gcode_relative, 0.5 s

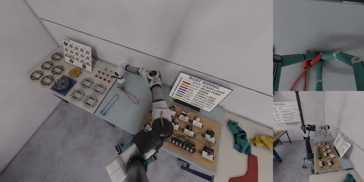R 634 -282 -1, -1 0 -100, 6 -100 0, 11, tips 0 -13 199, 10 7 198, -8 7 198. Base. Camera 33 -46 1105, 38 -27 -89, -59 -81 0

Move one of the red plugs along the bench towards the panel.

G91 G1 X-16.8 Y15.7 Z19.2 A0.0 B-0.1 C6.6 S0.0
M100 (index) 0.6 -1.4 0.7
M100 (middle) -1.3 -0.8 -0.2
